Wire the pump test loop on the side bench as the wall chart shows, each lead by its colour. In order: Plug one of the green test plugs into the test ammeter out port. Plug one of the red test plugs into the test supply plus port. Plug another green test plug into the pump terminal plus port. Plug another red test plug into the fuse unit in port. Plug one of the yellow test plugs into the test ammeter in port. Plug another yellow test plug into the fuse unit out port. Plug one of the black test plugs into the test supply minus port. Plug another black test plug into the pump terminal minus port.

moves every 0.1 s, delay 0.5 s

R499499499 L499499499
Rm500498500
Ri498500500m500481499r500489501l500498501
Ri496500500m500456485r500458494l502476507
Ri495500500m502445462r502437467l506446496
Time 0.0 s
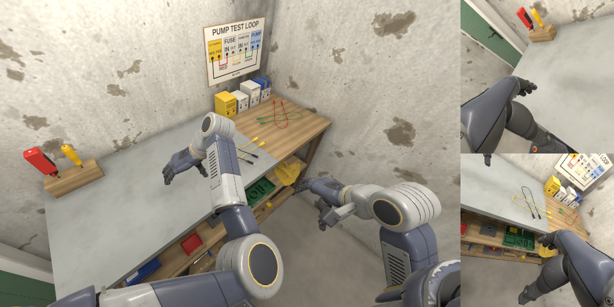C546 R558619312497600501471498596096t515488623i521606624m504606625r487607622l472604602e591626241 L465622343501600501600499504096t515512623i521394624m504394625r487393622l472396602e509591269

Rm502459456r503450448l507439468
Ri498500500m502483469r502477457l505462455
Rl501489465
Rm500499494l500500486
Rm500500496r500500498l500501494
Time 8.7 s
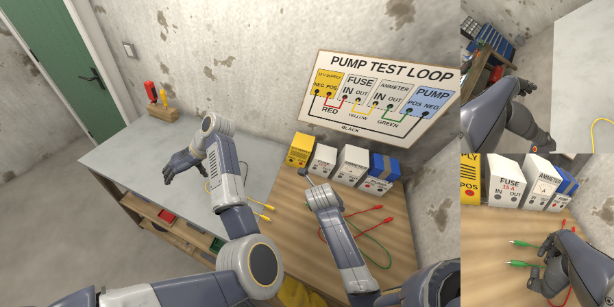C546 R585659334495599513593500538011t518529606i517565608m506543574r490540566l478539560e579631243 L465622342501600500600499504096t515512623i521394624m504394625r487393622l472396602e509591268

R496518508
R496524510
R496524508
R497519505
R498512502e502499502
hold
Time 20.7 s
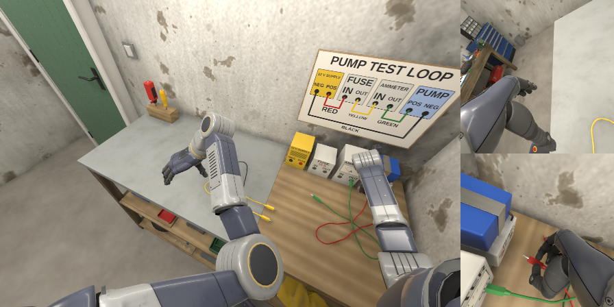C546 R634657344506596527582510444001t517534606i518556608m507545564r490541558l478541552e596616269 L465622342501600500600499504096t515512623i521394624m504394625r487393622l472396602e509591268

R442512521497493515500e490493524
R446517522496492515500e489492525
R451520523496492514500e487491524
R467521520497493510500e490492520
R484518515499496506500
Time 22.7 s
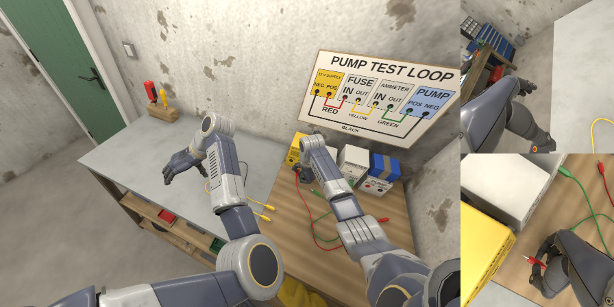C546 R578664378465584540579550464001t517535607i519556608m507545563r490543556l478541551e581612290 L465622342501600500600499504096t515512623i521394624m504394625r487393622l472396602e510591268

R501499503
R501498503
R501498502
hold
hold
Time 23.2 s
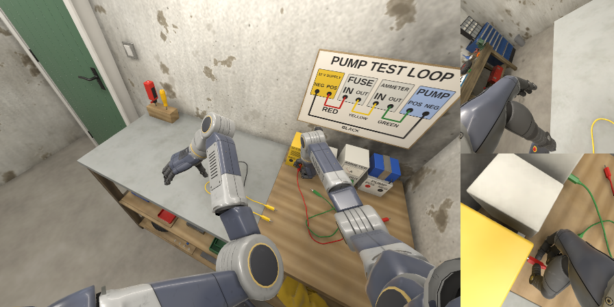C546 R580664382465584541579550464001t517535607i519556608m507545563r490543556l478541551e581610293 L465622342501600500600499504096t515512623i521394624m504394625r487393622l472396602e510591268

hold
R500498502
R501498504
R502498506501500500500
R503497507
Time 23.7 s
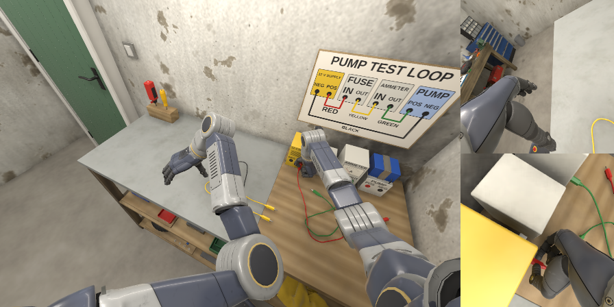C546 R581664384465585541579550464001t517535607i519556608m507545563r490543556l478541551e580609294 L465622342501600500600499504096t515512623i521394624m504394625r487393622l472396602e510591268

R503497508
R503497509
hold
hold
R501498504t503518490i504483488
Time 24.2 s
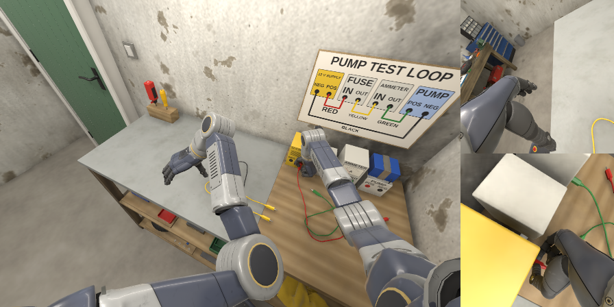C546 R582664385465585541579550464001t516535606i519556608m507545563r490543556l478541551e580608296 L465622342501600501600499504096t515512623i521394624m504394625r487393622l472396602e510591269

R501498502t501506497i501493497
R500499501t500499500i500501500
R499499500t500498500i500502500
R499500498t501496500i500503499
R498499496t501495500i500504500
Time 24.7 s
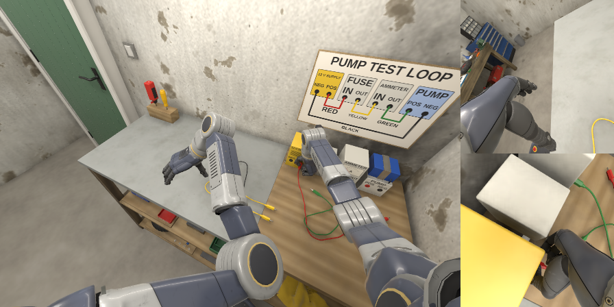C546 R582664386465585541579550464001t516535606i519556608m507545563r490543556l478541551e580607297 L466622343501600501600499504096t515512623i521394624m504394625r487393622l472396602e510591269

R497489491499498499500t501493500i499507500m500499505r500499502l500499501
R497477486499496498500t501497500m500499506r500498507l501498505
R503472478498488495500t501500500m500500506r500498506l501498505e515504487
R509475471496478491500m499500506r500499503l500499503e520505481
R513483470496473488500i500500499m499500505r500500502l500500502e520507477
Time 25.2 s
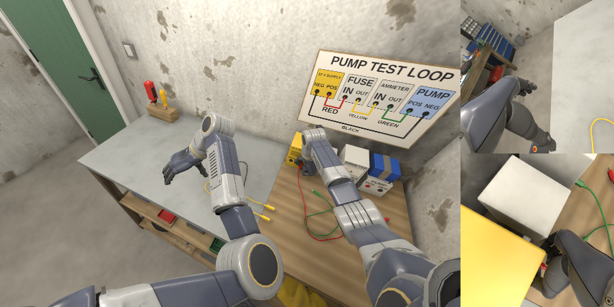C546 R582664385465584541579550464007t516531606i518559608m507545563r490543556l478541551e580608295 L465622342501600500600499504096t515512623i521394624m504394625r487393622l472396602e509591268

R515491472497472487500t500501500r500500502
R516499473497472487500m500500502l501499502
R516504473498472487500r500500502l501500502
R515508473500472487500r500500502
R515510472501472487500e509514457
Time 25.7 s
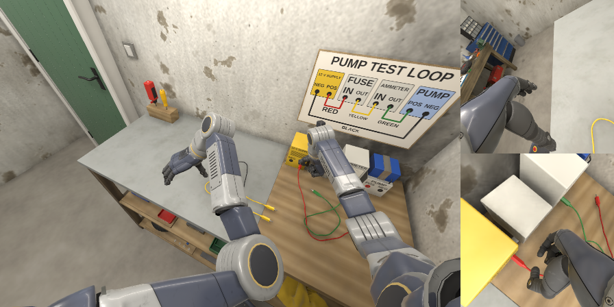C546 R584653375466589530590540483011t517528606i517565608m506544571r490540562l478539556e586610289 L465622342501600500600499504096t515512623i521394624m504394625r487393622l472396602e510591268

R515512472502472487500l500500501
R515514474502474488500
R511512479502479491500
R507508485502485494500
R503504492502493497500
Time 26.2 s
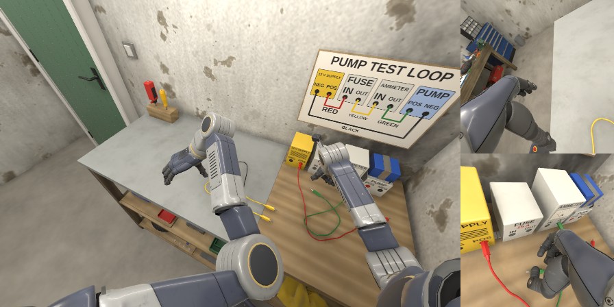C546 R595655358480597511592515537010t518529606i518565608m506544574r490540566l479539559e595619267 L465623342501600500600499504096t515512623i521394624m504394625r487393622l472396602e509591268

R500501497501498499500
hold
hold
R495505502
R491511506
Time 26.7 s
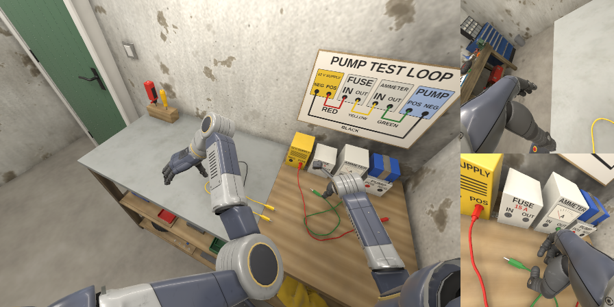C546 R601661349491599511575500566010t518529606i518565608m506544574r490540566l479539560e592624249 L465622342501600500600499504096t515512623i521394624m504394625r487393622l472396602e509591269

R488518508e499500508
R490521508
R492519506
R495515503
R498508500
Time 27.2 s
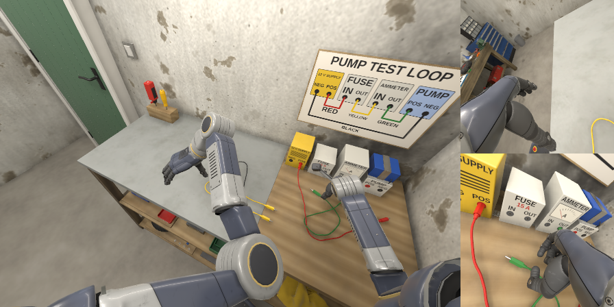C546 R599663350491599510575500566010t518529606i518565608m506544574r490540566l479539560e592625249 L465622342501600500600499504096t515512623i521394624m504394625r487393622l472396602e509591269

hold
hold
R499499499t500504500i500496500
Rt500505500i501495500
Rt500504500
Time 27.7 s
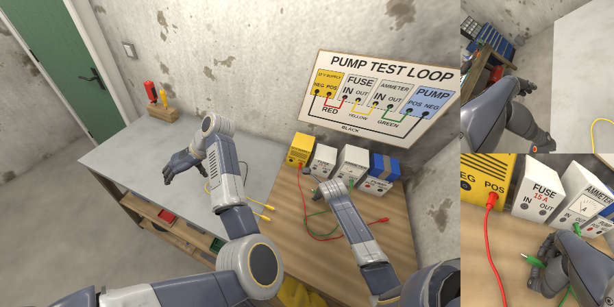C546 R596673354491599510575500566010t518529606i518565608m506544574r490540566l479539560e590625252 L465622342501600500600499504096t515512623i521394624m504394625r487393622l472396602e509591268

Rt500502500i501495500
Ri500495500
Rt500500498i500497498
Rt501510494i502490493m500500498r500500497l500500498
Rt503519488i504483488m500500497l501500497
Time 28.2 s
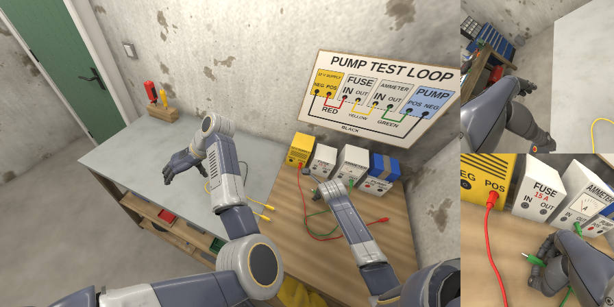C546 R595673354491599511575500566004t518533606i518561608m506544574r490540566l479539560e590626252 L465622342501600500600499504096t515512623i521394624m504394625r487393622l472396602e509591268

Rt503521487i504482488m500500497r500500497
Rt503521488i504481488m500500497r500500497l501501497
Ri504480488m500500497r500500497
Rm500500497r500500497l500500498
Rt502521486i504480486m500500497r500500497l500500498
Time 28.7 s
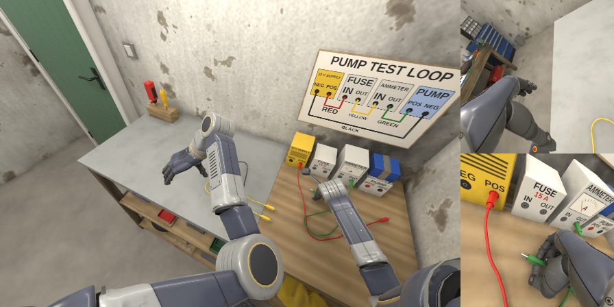C546 R595673354491599511575500566001t518535605i519557606m506544573r490540565l479539559e590626252 L465622342501600500600499504096t515512623i521394624m504394625r487393622l472396602e509591268

R499498499
R501487498500501500500m500500497r500501497l500501498
R504474497500504501500
R515465491499514504500i504480485m500500497l500501498e511492508
R525463486498523507500
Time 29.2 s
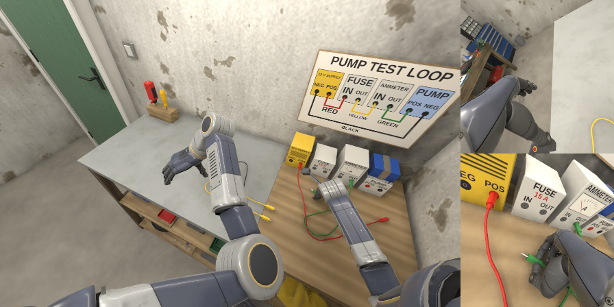C546 R596673354491599511575500566000t518536606i519557607m506544568r490540560l479540555e590626252 L465622342501600500600499504096t515512623i521394624m504394625r487393622l472396602e509591268

R531468483498528508500m500501498r499501499l500501499
R533477482498530509500
R534485482498530509500e509492510
R534492482498530509500r500501499e509492508
R534500481499530509500e507494507
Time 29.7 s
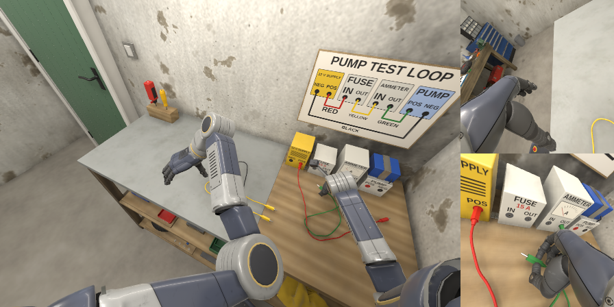C546 R602660351487599511586505550000t518536606i519557607m506544563r490541557l478541552e593623254 L465622342501600500600499504096t515512623i521394624m504394625r487393622l472396602e510591268

R533507482499529509500
R534513484499528508500
R532518487500526508500
R524520494500519505500
R515519501500511502500
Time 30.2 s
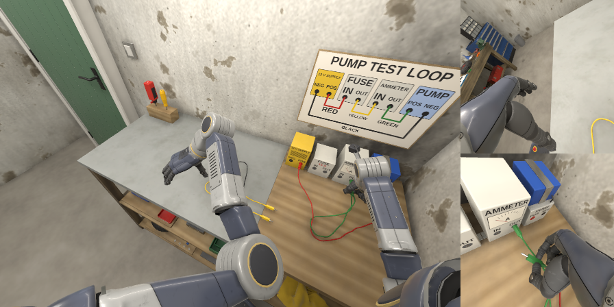C546 R620653342478596518597523496000t518536605i519557608m506545562r490542556l478542551e596620258 L465623342501600500600499504096t515512623i521394624m504394625r487393622l472396602e509591268

R507511503
R502503500501501500500
hold
hold
R502498507
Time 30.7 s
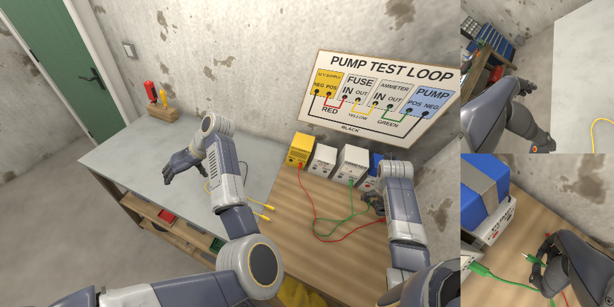C546 R634662337476593526585534460000t518536605i519557608m506545562r490543556l478542551e597619261 L465622342500600500600499504096t515512623i521394624m504394625r487393622l472396602e509591268

R506499514
R508498519
R508498520501500499500e508484519
R507498518e507485517
R506498513
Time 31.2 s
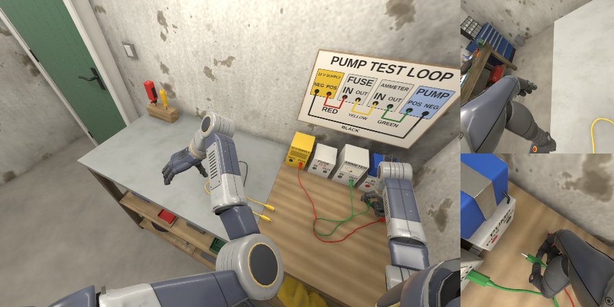C546 R636664339476593528584534458000t518536605i519557608m506545562r490543556l478542551e598618263 L465622342501600501600499504096t515512623i521394624m504394625r487393622l472396602e509591269

R504498508
R502498504
R501499503
R501499503t503520487i505479484
R501498503
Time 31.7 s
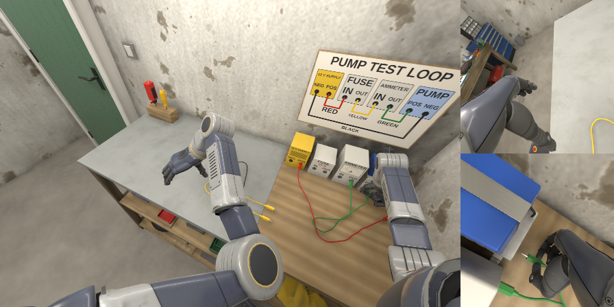C546 R640664349476593528584534458000t518536605i519557608m506545562r490543556l478542551e601611272 L465623342501600500600499504096t515512623i521394624m504394625r487393622l472396602e509591268

R501498504
hold
hold
hold
hold
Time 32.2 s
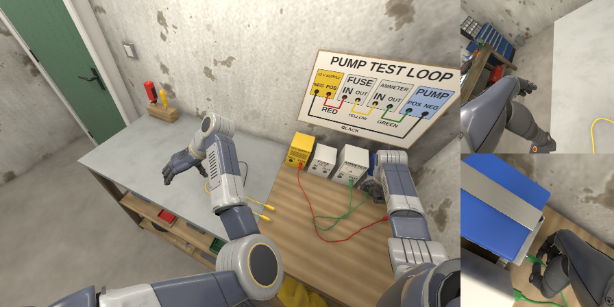C546 R642664351477593528584534458000t518536605i518557608m506545562r490543556l478542551e601609275 L465623342501600501600499504096t515512623i521394624m504394625r487393622l472396602e509591268

R500498502
R501498505
R501497507
R501497508
R502497509
R502497510
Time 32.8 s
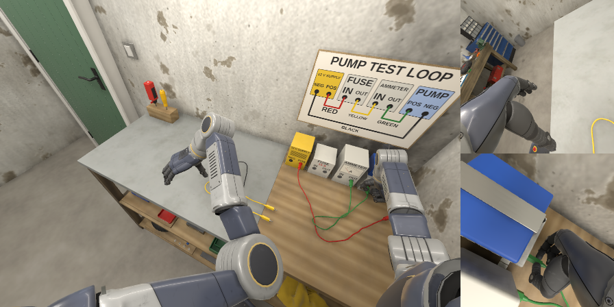C546 R642664352477593528584534458000t518536605i518557608m506545562r490543556l478542551e601609276 L465623342501600500600499504096t515512623i521394624m504394625r487393622l472396602e509591268

hold
hold
hold
R500497504t502511495i503488493
R500497503t499500500i500499500
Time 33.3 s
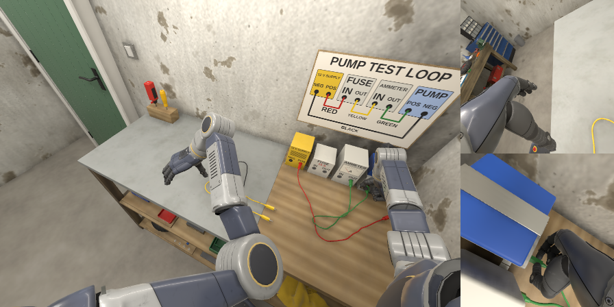C546 R643664354477593528584534458000t517536605i518557608m506545562r490543556l478542551e602606279 L465622343501600501600499504096t515512623i521394624m504394625r487393622l472396602e509591269

R499498502t500498500i499501500
R498498501t500497500i497502499
R498499498t501496500i499503499
R498498496t501495501i499506500m500499503r500499502l500499501
R497489489499502499500i499506500m500499507r500497503l500500503
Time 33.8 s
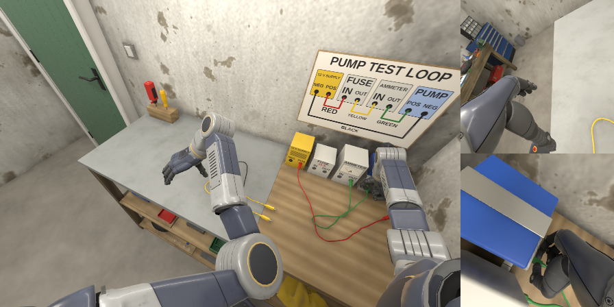C546 R643664354477593528584534458000t516536606i521558608m506545562r490543556l478542551e602607279 L465623343501600501600499504096t515512623i521394624m504394625r487393622l472396602e509591269

R497481480498505497500i499503500m500499509r500498506l500499503
R501483466495512493500r500499504l501498506
R506490453492520489500i500499500m500500505r500500503
R509499449489524487500r500500502l500500503e499508486
R511505453488524488500r500500502l500500502e500504493
